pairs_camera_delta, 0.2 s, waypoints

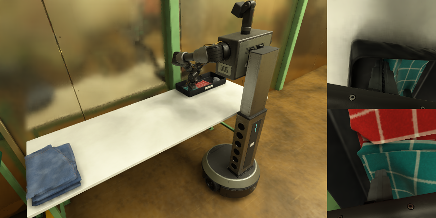R 293 -255 2117, -21 66 72, 53 70 -49, 0. L 262 -182 1966, -9 63 77, -52 -69 50, 2. Base. Camera 964, -7 -84 -54

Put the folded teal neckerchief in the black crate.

R: position x=+0 y=+1 z=+2 rotation rx=+0.0 ry=+0.1 rz=-0.1 | L: position x=+0 y=-5 z=-5 rotation rx=-0.2 ry=+0.0 rz=-0.1 grip=+15 | base forward=+0 left=+0 turn_left=+0.0
